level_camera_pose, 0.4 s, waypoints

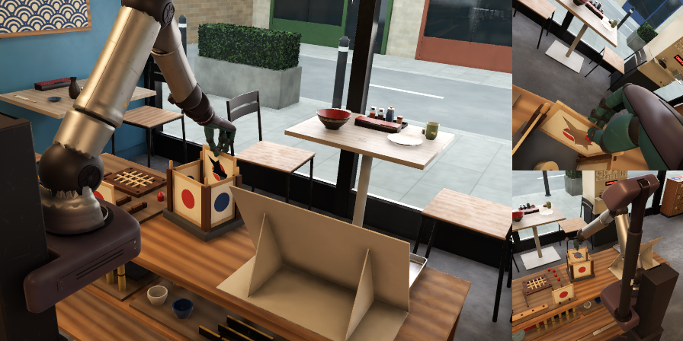R -84 525 1368, 6 100 6, 69 -9 72, 0, tips 15 38 124, 24 53 125, 6 53 126, -10 41 57, -21 40 52. Base. Camera 1580, 2 39 92, 100 -5 0
R479631592506600506569491572000t500500500i500500500m500500500r500500500l500500500 B500500500

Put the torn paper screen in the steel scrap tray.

R479619592506600506569491572000t501508498i499497499m500495498
